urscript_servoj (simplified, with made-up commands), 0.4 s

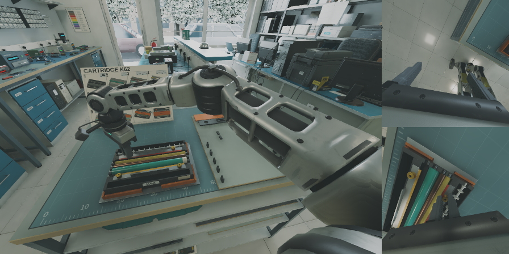R joints 96 -1 -107 59 104 -79 -61, 515 29 63, 0 -1 -100, 88 48 0, 13. L joints 2 112 10 113 115 -92 25, 333 390 221, 0 0 -100, 0 -100 0, 110. Torso joints 421. Base. Head -25 37. Camera 119 -37 429, 72 -34 -60, -42 -91 0
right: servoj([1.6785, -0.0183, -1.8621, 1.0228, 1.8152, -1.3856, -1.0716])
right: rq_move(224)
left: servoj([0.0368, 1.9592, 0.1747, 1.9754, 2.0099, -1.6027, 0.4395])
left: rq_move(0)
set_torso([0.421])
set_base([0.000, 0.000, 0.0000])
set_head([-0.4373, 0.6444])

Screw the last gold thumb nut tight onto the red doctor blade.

right: servoj([1.7061, -0.0291, -1.9112, 1.0237, 1.8630, -1.3569, -0.1851])
right: rq_move(234)
left: servoj([0.0366, 1.9589, 0.1749, 1.9737, 2.0103, -1.6035, 0.4380])
set_base([0.000, 0.000, 0.0005])
